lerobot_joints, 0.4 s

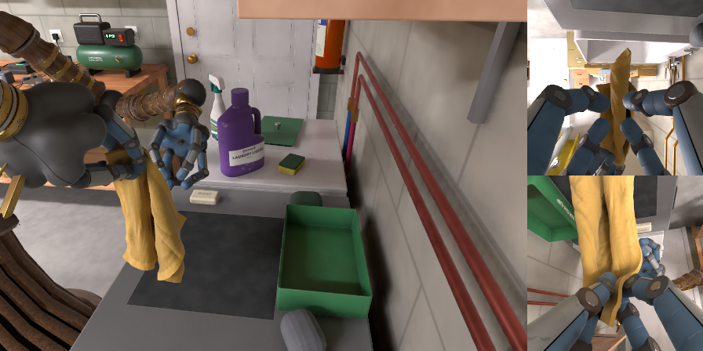R joints -40 115 113 106 99 99 -8, 696 -88 362, 9 72 -69, -63 58 51, 0, tips 0 -11 184, 8 5 176, -6 6 178, -13 -10 182. L joints 70 38 -80 108 92 -66 -98, 659 103 215, 23 -89 -39, 62 44 -65, 30, tips 0 26 176, 22 0 175, 0 -23 175, -23 0 175. Torso joints 434. Base. Camera 1006 -459 610, -21 82 -52, 97 25 0
{"right_j1.pos": -39.9, "right_j2.pos": 115.3, "right_j3.pos": 113.3, "right_j4.pos": 105.9, "right_j5.pos": 98.8, "right_j6.pos": 99.1, "right_j7.pos": -8.0, "right_grip.pos": 0, "right_thumb_x.pos": 0.0, "right_thumb_y.pos": -10.8, "right_thumb_z.pos": 183.9, "right_index_x.pos": 7.5, "right_index_y.pos": 5.4, "right_index_z.pos": 176.1, "right_middle_x.pos": -5.8, "right_middle_y.pos": 6.2, "right_middle_z.pos": 177.9, "right_ring_x.pos": -13.4, "right_ring_y.pos": -9.8, "right_ring_z.pos": 182.3, "left_j1.pos": 70.0, "left_j2.pos": 37.6, "left_j3.pos": -79.9, "left_j4.pos": 108.4, "left_j5.pos": 92.1, "left_j6.pos": -66.4, "left_j7.pos": -98.5, "left_grip.pos": 15, "left_thumb_x.pos": 0.0, "left_thumb_y.pos": 26.4, "left_thumb_z.pos": 176.0, "left_index_x.pos": 21.9, "left_index_y.pos": 0.2, "left_index_z.pos": 175.0, "left_middle_x.pos": -0.2, "left_middle_y.pos": -22.9, "left_middle_z.pos": 174.8, "left_ring_x.pos": -23.1, "left_ring_y.pos": -0.2, "left_ring_z.pos": 174.6, "t1.pos": 434.4, "forward.pos": 0.0, "left.pos": 0.0, "turn_left.pos": 0.0}

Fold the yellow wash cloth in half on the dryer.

{"right_j1.pos": -44.7, "right_j2.pos": 113.9, "right_j3.pos": 109.8, "right_j4.pos": 111.3, "right_j5.pos": 106.0, "right_j6.pos": 96.9, "right_j7.pos": -1.8, "right_grip.pos": 0, "right_thumb_x.pos": 0.0, "right_thumb_y.pos": 28.4, "right_thumb_z.pos": 158.5, "right_index_x.pos": -24.9, "right_index_y.pos": 0.1, "right_index_z.pos": 150.0, "right_middle_x.pos": -0.2, "right_middle_y.pos": -30.7, "right_middle_z.pos": 147.4, "right_ring_x.pos": 33.0, "right_ring_y.pos": 0.2, "right_ring_z.pos": 146.0, "left_j1.pos": 70.2, "left_j2.pos": 36.2, "left_j3.pos": -80.3, "left_j4.pos": 109.4, "left_j5.pos": 91.5, "left_j6.pos": -65.3, "left_j7.pos": -97.9, "left_grip.pos": 22, "left_thumb_x.pos": 0.0, "left_thumb_y.pos": 31.5, "left_thumb_z.pos": 178.8, "left_index_x.pos": 31.4, "left_index_y.pos": 0.2, "left_index_z.pos": 179.3, "left_middle_x.pos": -0.2, "left_middle_y.pos": -32.1, "left_middle_z.pos": 179.2, "left_ring_x.pos": -32.1, "left_ring_y.pos": -0.2, "left_ring_z.pos": 179.4, "t1.pos": 434.9, "forward.pos": -0.2, "left.pos": 0.0, "turn_left.pos": 0.0}
